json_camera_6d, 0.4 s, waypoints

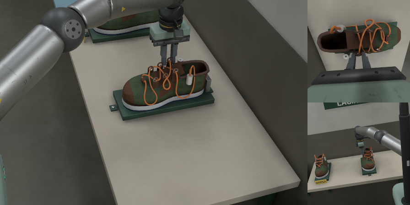R 45 -131 1326, -2 75 66, -95 19 -25, 18. Camera 932, 5 -73 -68
{"arm": {"position": [0.045, -0.131, 1.326], "rotation": [0.309, 0.631, -0.712, -0.951, 0.187, -0.247], "gripper": 0.018}}

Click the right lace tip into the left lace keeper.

{"arm": {"position": [0.044, -0.129, 1.328], "rotation": [0.309, 0.581, -0.753, -0.951, 0.207, -0.230], "gripper": 0.012}}
